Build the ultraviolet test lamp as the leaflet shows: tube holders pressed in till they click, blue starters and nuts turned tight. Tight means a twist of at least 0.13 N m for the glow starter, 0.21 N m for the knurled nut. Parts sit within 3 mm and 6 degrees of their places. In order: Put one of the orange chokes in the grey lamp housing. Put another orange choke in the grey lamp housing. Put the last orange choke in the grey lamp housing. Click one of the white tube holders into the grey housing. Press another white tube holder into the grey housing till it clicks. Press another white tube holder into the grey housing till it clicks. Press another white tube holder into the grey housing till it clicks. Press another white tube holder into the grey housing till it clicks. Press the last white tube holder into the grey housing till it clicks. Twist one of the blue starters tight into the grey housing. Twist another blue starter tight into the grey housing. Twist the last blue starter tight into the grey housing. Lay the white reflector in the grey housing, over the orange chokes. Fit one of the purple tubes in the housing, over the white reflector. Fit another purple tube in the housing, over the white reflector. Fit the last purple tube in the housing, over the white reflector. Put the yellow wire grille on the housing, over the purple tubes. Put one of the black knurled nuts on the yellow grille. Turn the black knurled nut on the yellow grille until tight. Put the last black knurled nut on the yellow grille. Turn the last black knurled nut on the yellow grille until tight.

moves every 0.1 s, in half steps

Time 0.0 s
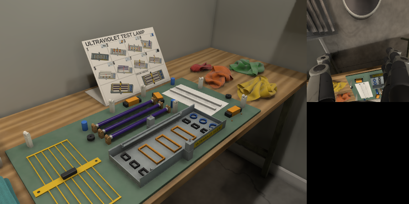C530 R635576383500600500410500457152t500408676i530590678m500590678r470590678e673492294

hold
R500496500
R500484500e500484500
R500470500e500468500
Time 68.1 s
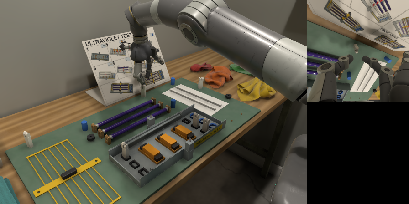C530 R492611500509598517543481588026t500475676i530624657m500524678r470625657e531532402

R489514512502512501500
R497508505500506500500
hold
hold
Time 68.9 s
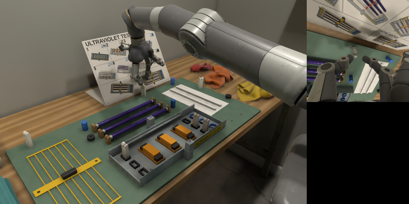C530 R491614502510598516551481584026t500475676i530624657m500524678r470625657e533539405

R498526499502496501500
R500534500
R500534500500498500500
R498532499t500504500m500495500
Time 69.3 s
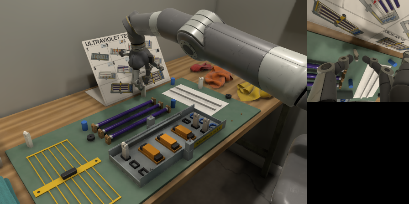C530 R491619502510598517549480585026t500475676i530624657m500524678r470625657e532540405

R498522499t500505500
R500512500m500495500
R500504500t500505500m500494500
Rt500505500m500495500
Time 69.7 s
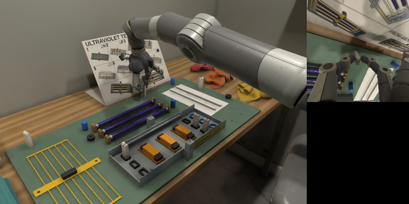C530 R490624502510598517549481585015t500479676i530624657m500518678r470625657e532542405

Rt500505500m500494500
Rt500505500m500494500
Rt500506498i500499501m500490496
Rt500516492i500494505m500474486r500496503
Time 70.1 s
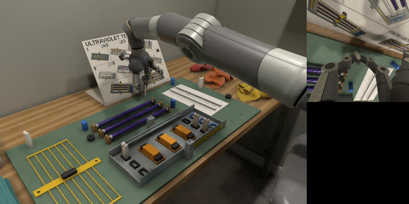C530 R490624502510598517549480585009t500483676i530624657m500514679r470625657e531541405

R500498500t500526486i500493506m500460475r500492506
R500488500t500528485i500492506m500459474r500492506
R500476500t500528485i500492506m500459474r500492506
R500456500i500492506r500492506
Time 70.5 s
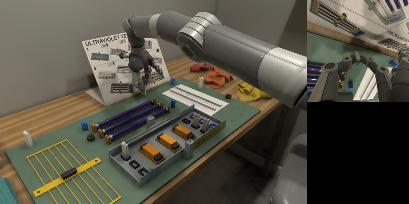C530 R490621502510598517549480585005t500484675i530615665m500512677r470616664e532540405

R501440498i500492505r500492505
R511434488500502500500i500492505r500492505
R523442473500504500500i500492505r500492505
R532458460500506500500i500492505r500492505
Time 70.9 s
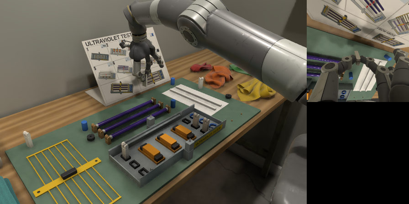C530 R492609500509598517550480585005t500484675i530607670m500512677r470607670e531528400

R539478450499508497500i500492504r500492504
R546490445499510497500i500495502r500493503e488426440
R553494437500510500500i500497501r500495502e493426436
R559496429500512500500i500496501r500496502
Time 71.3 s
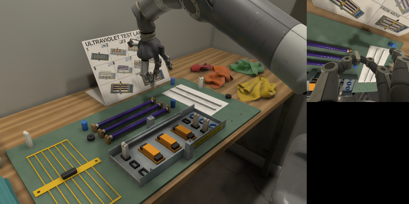C530 R501605489510598517555480581005t500484675i530598675m500512677r470597675e529509387

R566498419499514497500
R572500413497514496500
R575500411498514499500
R576500409498514499500
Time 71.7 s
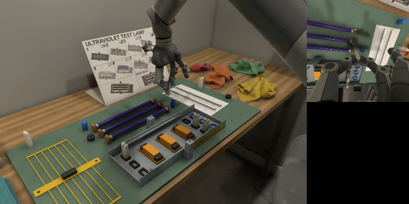C530 R518605468512598516564480575005t500484675i530594676m500512677r470594676e532493372

R572504413499514497500
R563510422499514497500
R549522440496512498500
R536536460496508498500
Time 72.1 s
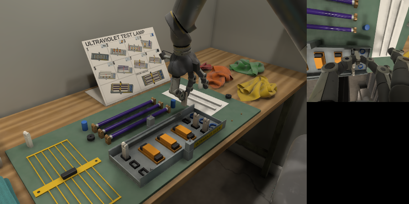C530 R532607451513598514571481568005t500484675i530594676m500512677r470594676e537483361

R519548481
R506550492
R501540498
R502526501
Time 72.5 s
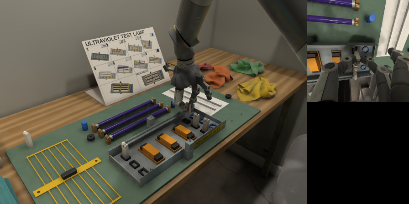C530 R535616448514598513572481567005t500484675i530594676m500512677r470594676e535486364

R500514500
hold
R500500500
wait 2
R500502500499500502500
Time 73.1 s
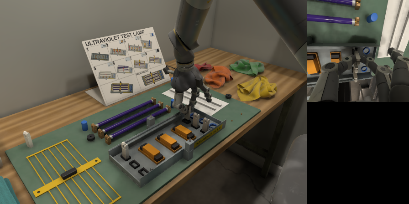C530 R535619448514598513572481567005t500484675i530594676m500512677r470594676e534487365

R500506500497500505500
R501512503496500507500
R501516503497500505500
R500518500
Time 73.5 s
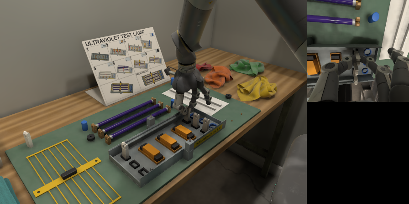C530 R535621449510599511572485567005t500484675i530594676m500512677r470594676e536487368

R499518497
R500518500
R502518501
hold
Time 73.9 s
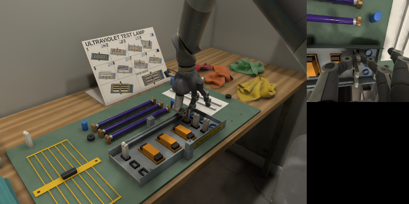C530 R535623449510599511572485568005t500485675i530594676m500513677r470594676e535488369

R500512500
hold
hold
R502506501
R502502501
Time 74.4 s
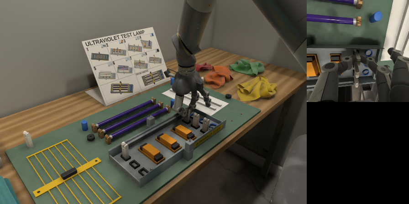C530 R535623449510599511572485568005t500485675i530594676m500513677r470594676e536488369

R500498500
R500496500
hold
hold
R502500501
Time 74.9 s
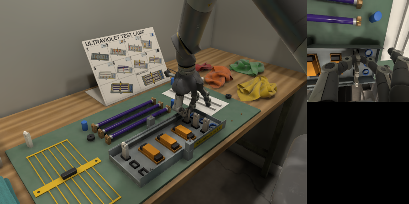C530 R535623449510599511572485568005t500484675i530594676m500513677r470594676e536488368

R502502501t500521490m500467482
R500502500t500507497m500488495
Rt500499500m500501500
Rt500498500m500502500
Rt500497500m500502500
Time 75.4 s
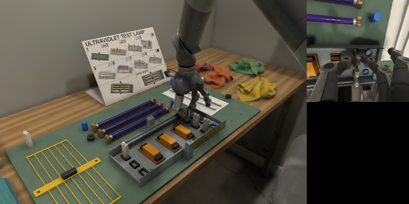C530 R535623449510599511572485568010t500482675i530594676m500515678r470594676e536488368

Rt500497500m500503500
Rt500497500i500504498m500504500r500504498
Ri500506498r500506497
Ri500517491r500516491
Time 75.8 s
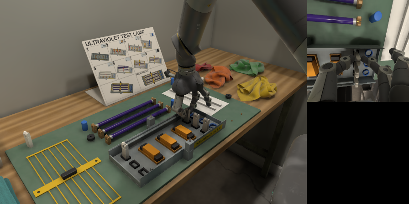C530 R535623449510599511572485567017t500479675i530599674m500519678r470599674e535488369

Ri500520489r500517490
R500498500t500499501i500519488r500516490
R500488500i500513490r500513491
R500476500i500507494r500511492
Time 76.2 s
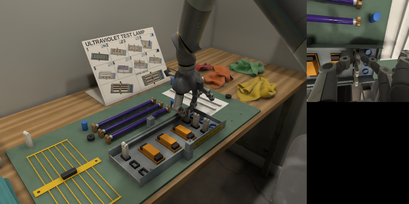C530 R535622449510599511572485567018t500478676i530620661m500519678r470619662e536488368

R502460501500502500500i500505496
R502446505497504501500r500504496
R507444522497516501500
R516452544499530502500t500496500m500504500
